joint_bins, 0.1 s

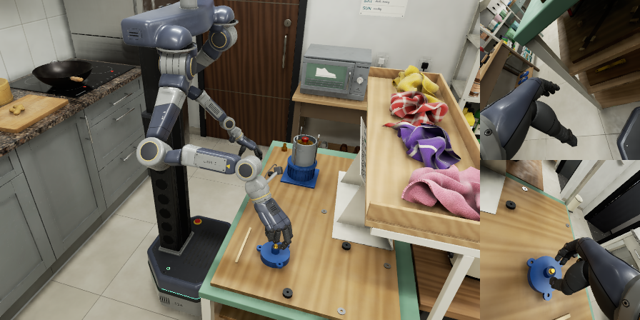R joints 83 43 -84 84 23 -57 34, 493 -453 890, 0 0 -100, 87 -49 0, 34, tips 15 22 125, 24 72 125, 6 71 125, -10 40 66, -22 39 59. L joints 2 -39 12 80 36 -5 -27, 191 288 669, 0 0 -100, -96 -29 0, 96, tips 15 12 123, 21 -106 124, 4 -106 125, -13 -107 122, -28 -104 102. Torso joints 687. Base. Camera 614 -1227 1655, -25 81 -53, 95 31 2

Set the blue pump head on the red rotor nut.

127 128 128 126 128 129 128 92 128 128 128 128 128 128 128 128 128 128 128 128 128 128 128 128 128 128 128 128 128 128 255 128 128 128 128 128 128 128 128 128 128 128 128 128 128 128 128 128 128 128
